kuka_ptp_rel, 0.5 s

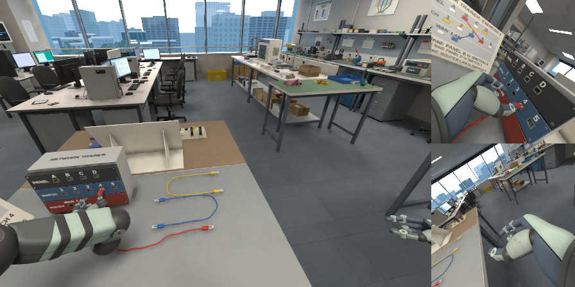R joints 122 128 83 105 52 -24 -26, 359 -517 1089, 60 75 -28, 73 -65 -20, 21, tips 13 15 105, 13 60 105, 6 36 62, -9 34 55. L joints 102 23 46 87 81 66 119, 650 320 1026, 99 1 -12, 2 -100 6, 19, tips 13 -17 104, 13 -61 105, 6 -37 62, -8 -34 56. Torso joints 759. Base. Camera 142 -17 1516, 84 -15 -52, -17 -99 0

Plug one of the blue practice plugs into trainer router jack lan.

R: PTP_REL {A1 -9.57, A2 -3.60, A3 1.87, A4 -16.07, A5 0.82, A6 -6.94, A7 -20.99}
R: GRIP(18.9)
R: SET_thumb({thumb_x -0.1, thumb_y -1.7, thumb_z 0.5})
R: SET_index({index_x -0.1, index_y 3.7, index_z 0.5})
R: SET_middle({middle_x -1.1, middle_y 0.0, middle_z -0.2})
R: SET_ring({ring_x 0.0, ring_y -1.1, ring_z -0.1})
L: PTP_REL {A1 19.69, A2 -17.84, A3 -22.64, A4 21.33, A5 1.21, A6 -35.84, A7 25.31}
L: GRIP(19.5)
